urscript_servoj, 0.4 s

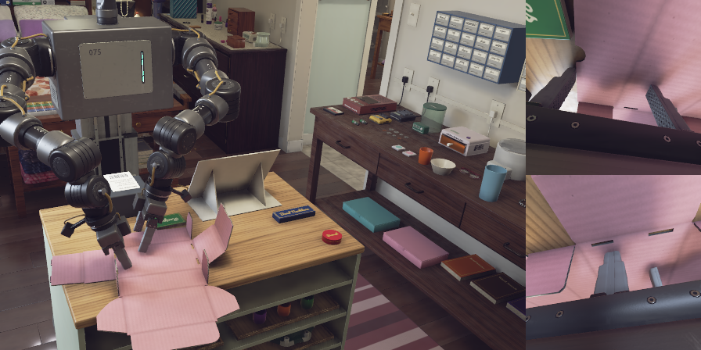R joints 83 18 -93 55 -66 9 48, 669 -171 17, 10 34 -93, -98 18 -3, 0. L joints 81 -4 -92 58 -66 4 50, 572 -105 17, -2 -33 -94, 98 -18 5, 98. Torso joints 747. Base. Camera 1722 -448 771, -77 47 -43, 49 87 7
servoj([1.4405, 0.3105, -1.6284, 0.9554, -1.1459, 0.1592, 0.8368]) # right
rq_move(255) # right
servoj([1.4080, -0.0644, -1.6055, 1.0106, -1.1551, 0.0711, 0.8690]) # left
rq_move(29) # left
set_torso([0.747])
set_base([0.000, 0.000, 0.0000])

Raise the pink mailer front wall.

servoj([1.4201, 0.2860, -1.6512, 0.9001, -1.1488, 0.1870, 0.8111]) # right
rq_move(254) # right
servoj([1.4457, -0.0796, -1.5960, 0.9708, -1.1678, 0.0896, 0.8570]) # left
rq_move(33) # left
set_torso([0.746])
